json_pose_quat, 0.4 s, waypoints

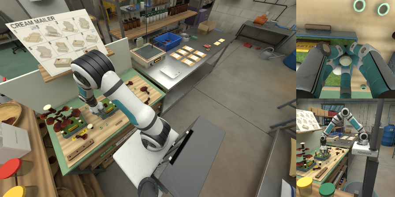R 552 108 89, 0 0 -100, 83 56 -1, 9, tips 0 -13 146, 13 -4 147, 7 10 146, -6 9 148, -11 -3 147. Base. Camera -9 133 856, 39 -44 -81, -74 -67 0
{"arm": {"position": [0.552, 0.108, 0.089], "rotation": [0.000, -0.470, -0.883, 0.003], "gripper": 0.009, "thumb": [0.000, -0.013, 0.146], "index": [0.013, -0.004, 0.147], "middle": [0.007, 0.010, 0.146], "ring": [-0.006, 0.009, 0.148], "little": [-0.011, -0.003, 0.147]}, "base": [0.000, 0.000, 0.000]}

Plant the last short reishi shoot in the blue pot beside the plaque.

{"arm": {"position": [0.553, 0.108, 0.085], "rotation": [0.002, -0.470, -0.883, 0.002], "gripper": 0.000, "thumb": [0.000, 0.002, 0.137], "index": [-0.012, 0.004, 0.131], "middle": [-0.005, -0.009, 0.131], "ring": [0.009, -0.012, 0.131], "little": [0.012, 0.005, 0.131]}}
